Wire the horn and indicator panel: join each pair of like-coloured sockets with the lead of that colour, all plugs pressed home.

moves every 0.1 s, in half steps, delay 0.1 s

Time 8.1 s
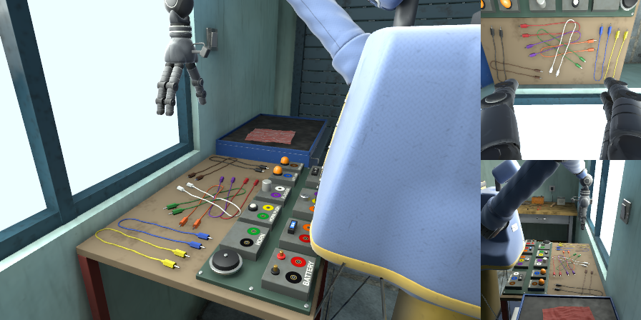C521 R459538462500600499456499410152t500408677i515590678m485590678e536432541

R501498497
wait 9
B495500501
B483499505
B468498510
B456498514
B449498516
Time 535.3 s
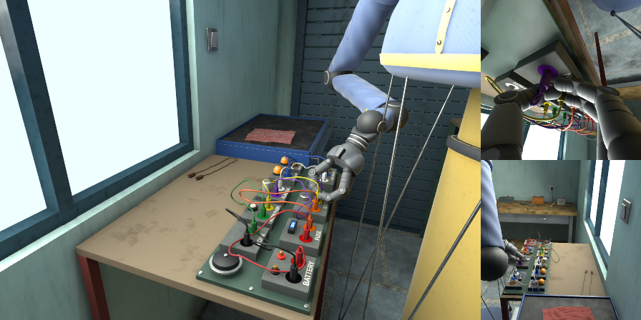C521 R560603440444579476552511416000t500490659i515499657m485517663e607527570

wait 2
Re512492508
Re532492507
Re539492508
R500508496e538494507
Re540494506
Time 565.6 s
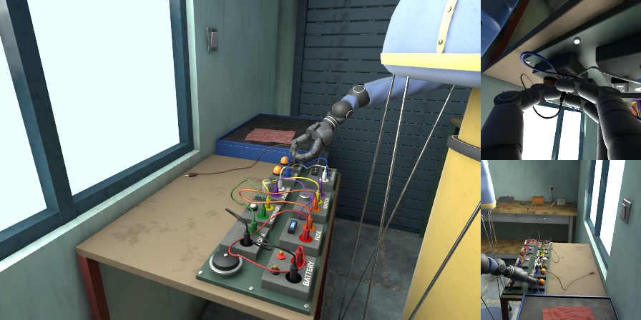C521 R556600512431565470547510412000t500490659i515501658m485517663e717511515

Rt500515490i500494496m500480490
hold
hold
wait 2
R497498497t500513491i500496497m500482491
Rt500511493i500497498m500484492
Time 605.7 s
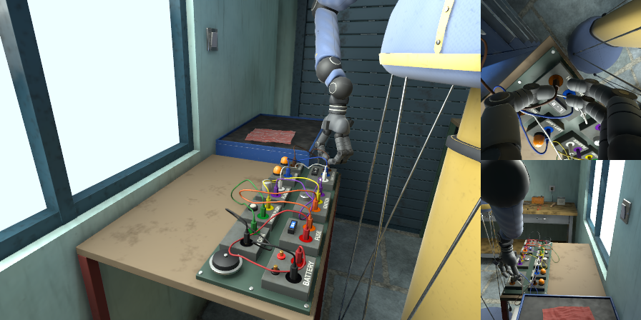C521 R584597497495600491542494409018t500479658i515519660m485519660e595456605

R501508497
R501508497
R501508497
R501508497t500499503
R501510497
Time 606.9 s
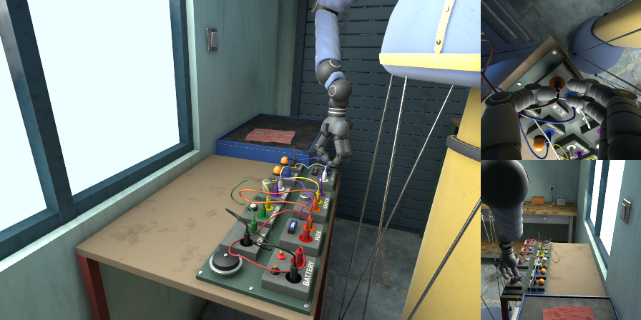C521 R583599497495600492542495409016t500481656i515519660m485519660e595457605

R500496500t500493508
R500498500
Rt500493505
hold
hold
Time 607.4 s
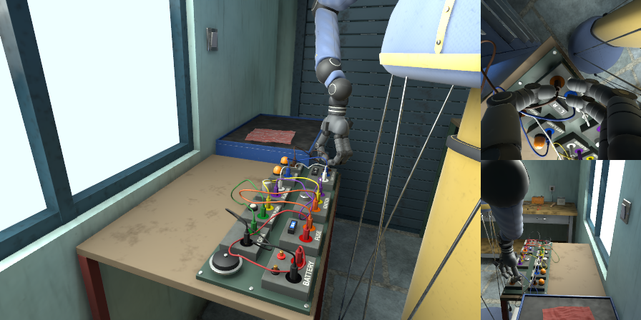C521 R583598497495600491542494409017t500480660i515519660m485519660e595456605

R499496503
R497488508502500499500t500493503
R496472506t500500498
R495458504t500501496i500504500m500503500
R478448510t500493497i500512500m500512500
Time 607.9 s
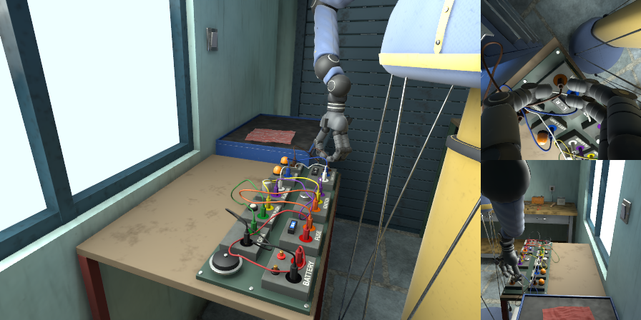C521 R582593499495600492542495409022t500475661i515520660m485520660e594451606

R460444514t500487499i500515501m500516501
R467460511t500486500
R486484504t500489500
Rt500496500i500503501
Rt500501500
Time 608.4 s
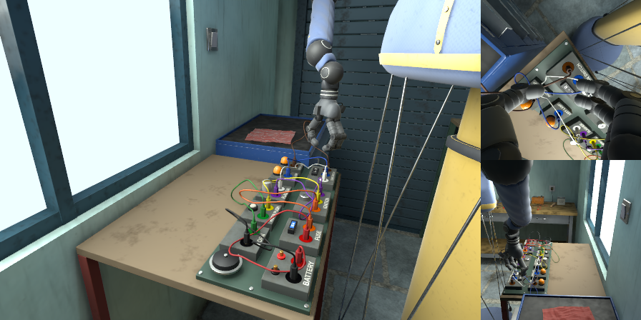C521 R576585502495600492542495409053t500459660i515535661m485535661e593443606

Rt500504500
R501498497
hold
hold
R486482504496500500500t500498505i500505508m500505508
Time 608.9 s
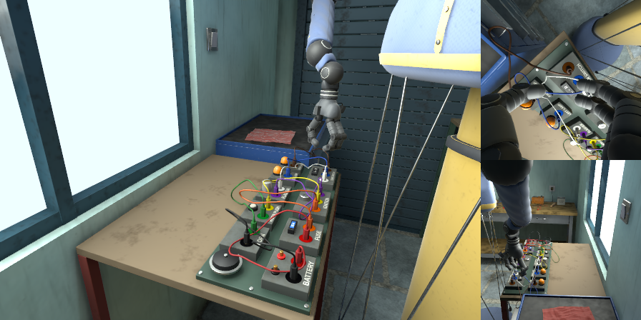C521 R576585502495600492542495409050t500463660i515535662m485536661e593443606

R474468510491500500500t500496507
R470464512489500501500
R474466510489500501500i500501501e491416500
R476464511491500500500e485416496
R468454512489500501500e481396493
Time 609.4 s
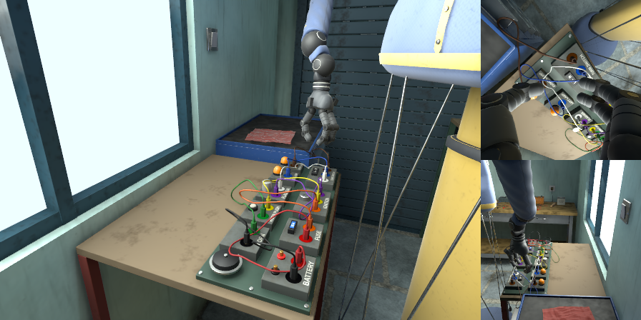C521 R568577505495599484541487410059t500459667i515541669m485541669e592425607

R458444515486500502500e485380487
R455440517483500501500t500499500
R454440519483500501500
R457446518485500500500
R465456514487500501500
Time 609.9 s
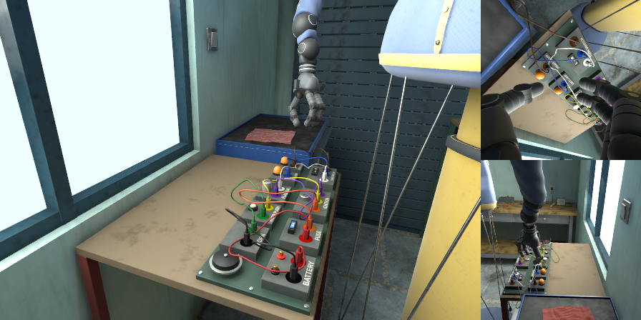C521 R556561510495595470542475413060t500458667i515541669m485541669e590397602

R476470511492500502500
hold
R499496498498500501500
hold
hold
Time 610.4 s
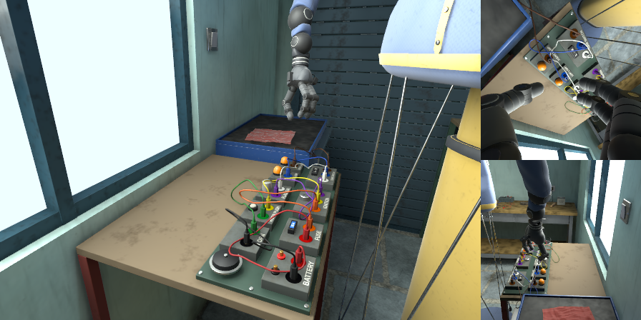C521 R552558511495594466542471414060t500458667i515541669m485541669e591391601

hold
hold
hold
hold
hold
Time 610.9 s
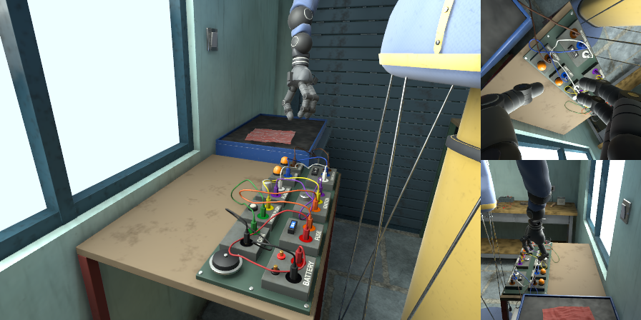C521 R552558511494594466542471414060t500458667i515541669m485541669e591391601

hold
hold
hold
hold
hold
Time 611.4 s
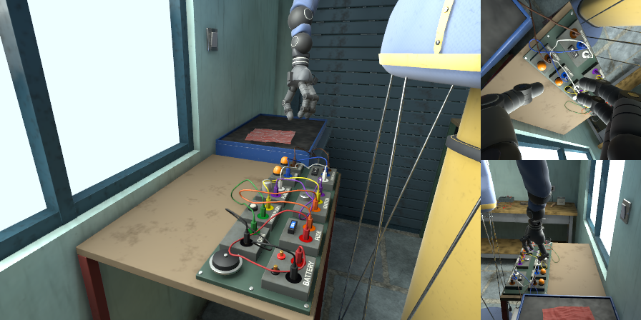C521 R552558511494594466542471414060t500458667i515541669m485541669e591391601

done
